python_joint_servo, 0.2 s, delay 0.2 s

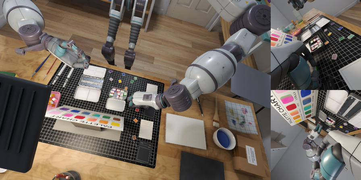R joints 55 50 -45 112 143 -39 91, 623 -28 248, 7 77 64, 8 63 -77, 9, tips 24 37 133, 26 78 135, 9 54 93. L joints 100 58 -95 94 117 -50 -69, 673 244 6, 0 -4 -100, -5 100 -4, 4, tips 24 -40 133, 27 -75 135, 9 -55 92. Torso joints 421. Base. Camera 948 177 654, -49 5 -87, -21 96 17
right.servo_j([0.957, 0.871, -0.780, 1.955, 2.498, -0.675, 1.594])
right.gripper.move(0.009)
right.move_thumb(0.024, 0.037, 0.133)
right.move_index(0.026, 0.078, 0.135)
right.move_middle(0.009, 0.054, 0.093)
left.servo_j([1.747, 1.012, -1.657, 1.640, 2.044, -0.865, -1.207])
left.gripper.move(0.004)
left.move_thumb(0.024, -0.040, 0.133)
left.move_index(0.027, -0.075, 0.135)
left.move_middle(0.009, -0.055, 0.092)
torso.move(0.421)
base.move(0.000, 0.000, 0.000)

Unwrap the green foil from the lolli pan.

right.move_index(0.026, 0.078, 0.136)
left.servo_j([1.760, 1.016, -1.645, 1.647, 2.048, -0.899, -1.215])
left.gripper.move(0.000)
left.move_thumb(0.024, -0.045, 0.131)
left.move_index(0.028, -0.069, 0.133)
left.move_middle(0.009, -0.054, 0.085)
